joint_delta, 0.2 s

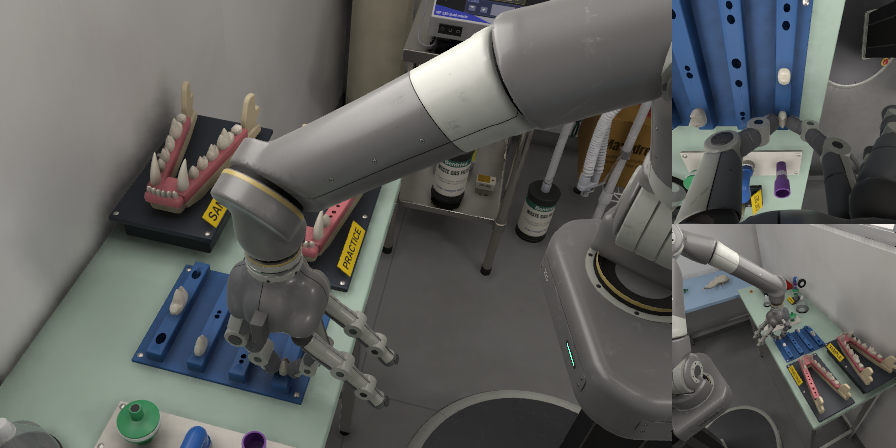R joints -53 31 -54 117 17 61 159, 506 78 46, -6 2 -100, -96 26 6, 8, tips 0 -19 176, 30 123 158, 0 12 178, -30 124 158. Torso joints 705. Base. Camera 480 554 746, -4 -72 -70, -100 1 5

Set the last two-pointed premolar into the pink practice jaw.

R500500500500500500500492t500511496i500492506m500487494r500492506 B500500500
